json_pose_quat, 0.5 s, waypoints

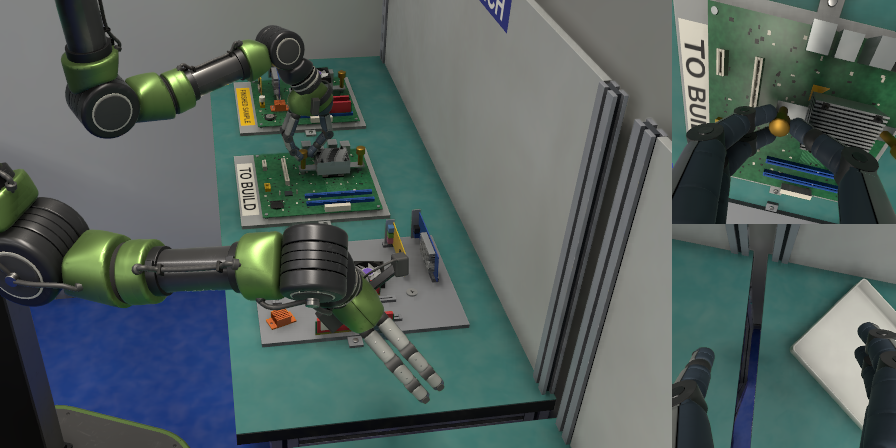R 697 -105 166, 60 13 -79, 52 -81 26, 126, tips 0 -75 146, 12 74 147, -12 74 147. L 364 519 64, -8 -5 -100, 84 53 -9, 10, tips 0 13 145, 12 -15 147, -12 -14 147. Base. Camera 806 -868 920, -21 79 -58, 96 27 2
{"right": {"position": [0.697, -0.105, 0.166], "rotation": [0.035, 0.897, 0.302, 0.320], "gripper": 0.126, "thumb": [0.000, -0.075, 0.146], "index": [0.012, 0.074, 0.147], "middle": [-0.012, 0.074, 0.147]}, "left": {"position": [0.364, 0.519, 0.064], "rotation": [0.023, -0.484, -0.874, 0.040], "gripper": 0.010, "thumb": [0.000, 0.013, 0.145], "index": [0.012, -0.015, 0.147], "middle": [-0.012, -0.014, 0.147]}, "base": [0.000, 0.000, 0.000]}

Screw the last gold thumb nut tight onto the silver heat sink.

{"right": {"rotation": [0.035, 0.897, 0.302, 0.319]}, "left": {"position": [0.364, 0.516, 0.064], "rotation": [0.037, -0.808, -0.588, 0.027], "gripper": 0.000, "thumb": [0.000, -0.013, 0.131], "index": [0.012, 0.008, 0.136], "middle": [-0.012, 0.008, 0.137]}}
